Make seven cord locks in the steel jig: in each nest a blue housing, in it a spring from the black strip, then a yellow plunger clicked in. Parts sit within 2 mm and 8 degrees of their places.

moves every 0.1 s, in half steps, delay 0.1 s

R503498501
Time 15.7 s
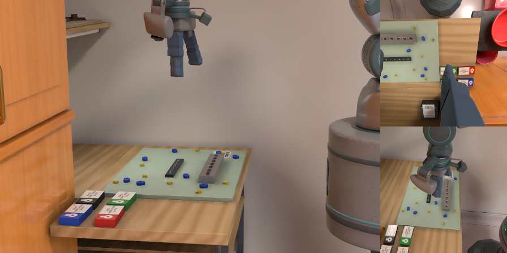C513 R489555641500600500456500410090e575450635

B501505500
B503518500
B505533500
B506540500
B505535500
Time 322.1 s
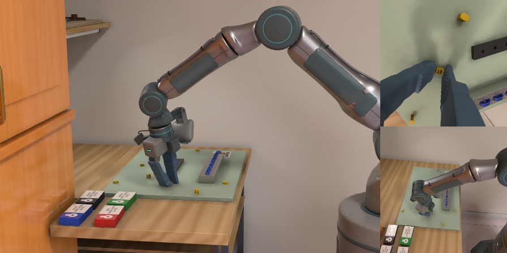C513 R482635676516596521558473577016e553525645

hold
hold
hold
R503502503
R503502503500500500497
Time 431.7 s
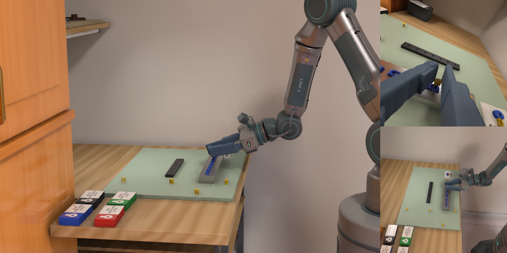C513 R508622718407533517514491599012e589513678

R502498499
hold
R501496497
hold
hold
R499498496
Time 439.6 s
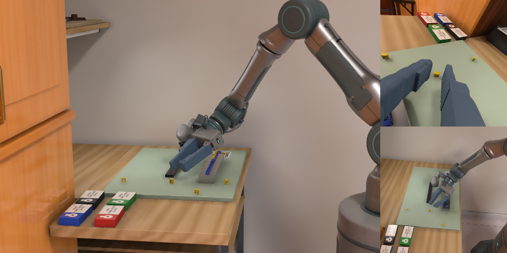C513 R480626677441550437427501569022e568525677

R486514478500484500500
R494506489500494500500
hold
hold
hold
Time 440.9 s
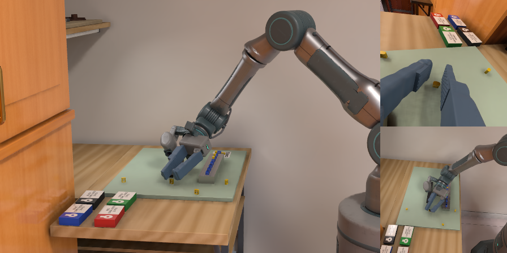C513 R477629673448550430420501560022e564529677

R501512497
R501506497
hold
R501500497
R502500499500500500493
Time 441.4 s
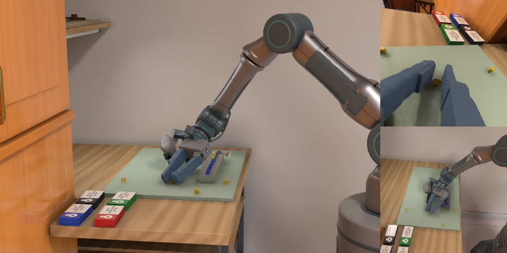C513 R477632673449549430419501559017e563531678

hold
hold
R501494497
R501490497500500500497
R501484497
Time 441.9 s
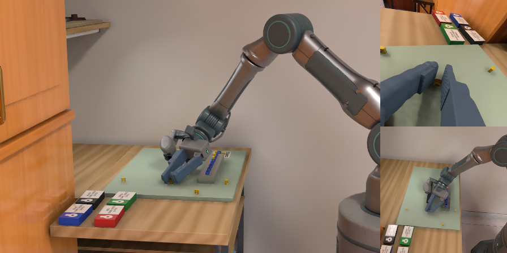C513 R477632673449549430419501559012e563531678

R502480499
R502478499
R499480498
R499488498
hold
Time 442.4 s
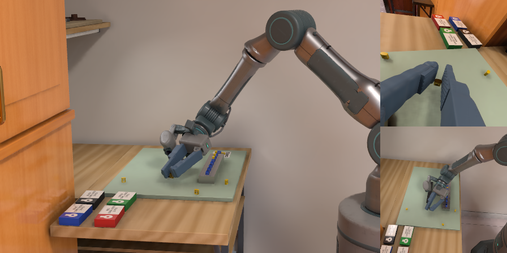C513 R477627673449549430419501559012e564529677

hold
R513488512501512504500
R526478531500528506500
R543470548500546511500
R552474562500558511500
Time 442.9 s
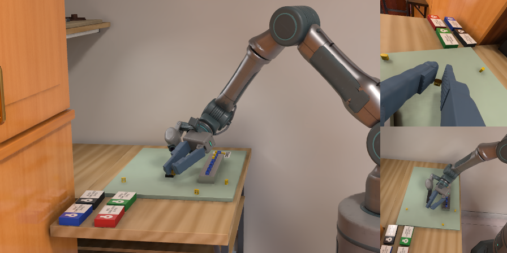C513 R480625676442548435425499566012e569525677

R561478574500566513500
R563484579502570512500
R566492583502572512500
R565498581500570513500
R557502569502560512500
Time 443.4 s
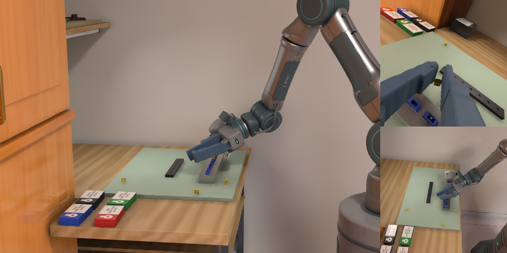C513 R497621698409539487483493598012e587511674

R545506554502548510500
R530506536500532506500
R518506519501520504500
R507502508
R502500499
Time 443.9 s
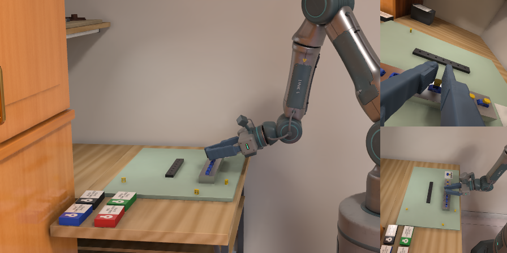C513 R506623709407533518516492598012e587512674

hold
hold
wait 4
R501500496
R501502496498500501500
R503502497
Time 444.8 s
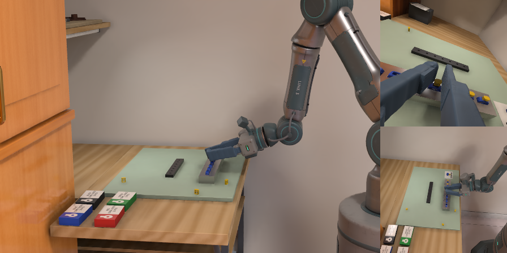C513 R506623709407533518516492598012e587512675

R503500497
R502500495
R502498493
R501498496
R499500498
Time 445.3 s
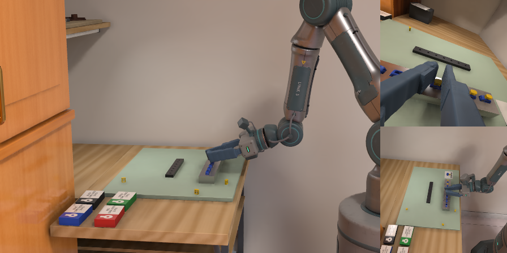C513 R507624708407533518516493598012e586512675

R497502499493498492500
R498504501485498482500
R498502501483498476500
R498504501483500476500
R500502500490500484500
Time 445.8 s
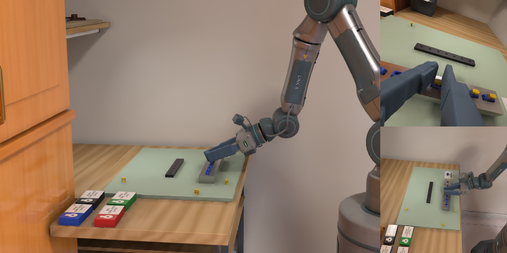C513 R506625709412545513514501599012e589510672

hold
R502498499
hold
hold
hold
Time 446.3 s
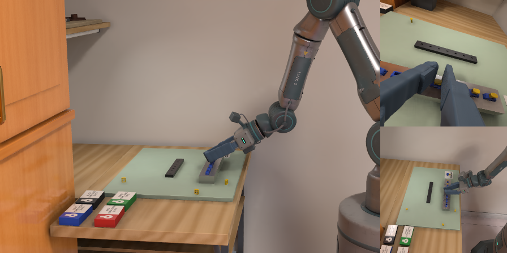C513 R506625709414550511515503599012e590508670

R501500497
R501500497500500500505
hold
hold
hold
hold
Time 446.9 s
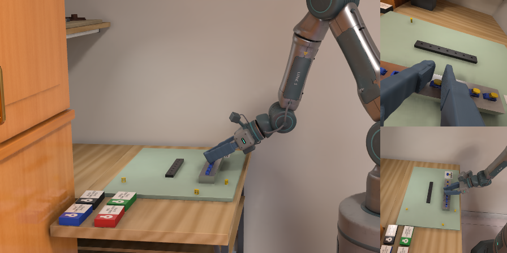C513 R506626709414550511515503599017e590508670

hold
R500494500
R500486500
R503476497
R514476484502500499500
R520482474504500501500
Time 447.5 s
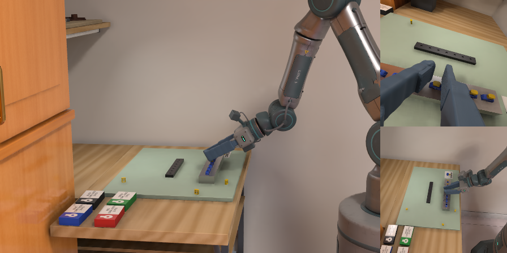C513 R506624709414550511515503599017e591507669

R515494477
R505504490
R499508498
R500508500
R501504497
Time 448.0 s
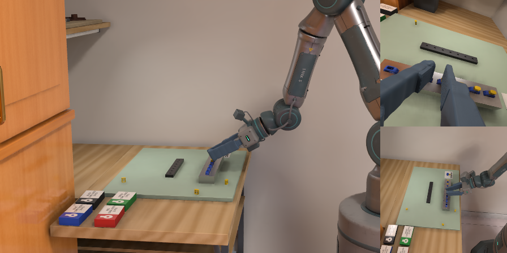C513 R508623706414550512515501599017e592506667

R501502497
hold
hold
hold
hold
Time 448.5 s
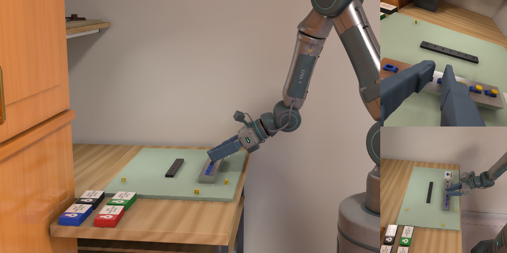C513 R508624706414550512515501599017e592506667

R501496497
R501492497
R501486497
R499482498502496499505
R492482495512484498500
